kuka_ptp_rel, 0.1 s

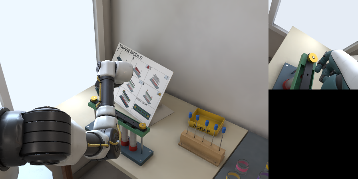R joints 35 19 81 39 -87 -33, 582 -303 979, -1 1 -100, 82 57 0, 23, tips 16 20 106, 17 73 108, 6 44 74, -10 40 66, -21 40 59. Torso joints 431. Base. Camera -426 -314 1729, 82 -10 -56, -11 -99 1

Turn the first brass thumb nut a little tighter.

PTP_REL {A1 3.23, A2 -1.38, A3 -5.06, A4 0.14, A5 -0.39, A6 -4.84}
GRIP(22.7)
